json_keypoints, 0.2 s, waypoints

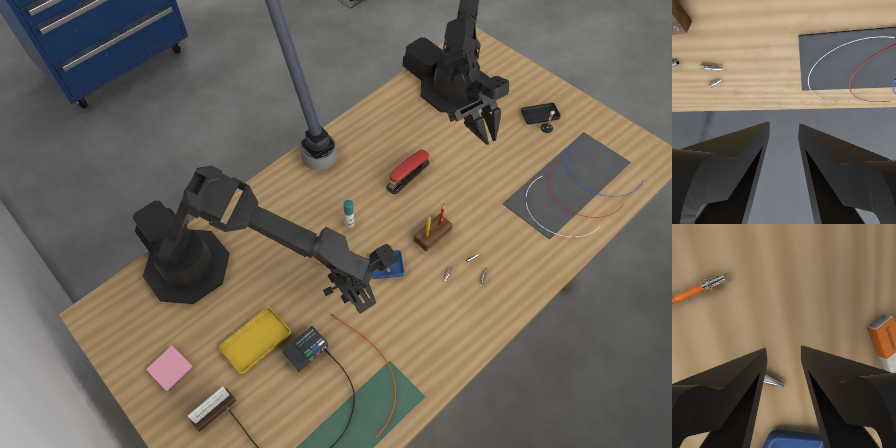R 378 -218 43, -32 1 -95, -94 9 32, 21. L 359 259 195, 70 -9 -71, 12 99 0, 18. Camera 871 -546 1265, -44 30 -85, 62 78 -5
{"right": {"points": [416.0, -219.3, 156.7, 397.2, -220.0, 36.3, 358.2, -216.2, 49.6]}, "left": {"points": [274.4, 269.1, 279.9, 360.9, 277.7, 195.1, 356.3, 239.6, 195.2]}}

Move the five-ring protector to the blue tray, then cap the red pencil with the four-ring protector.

{"right": {"points": [415.7, -219.2, 156.5, 397.5, -214.8, 36.2, 359.6, -224.9, 48.6]}, "left": {"points": [274.4, 269.0, 280.0, 360.9, 277.4, 195.1, 356.4, 239.7, 195.2]}}
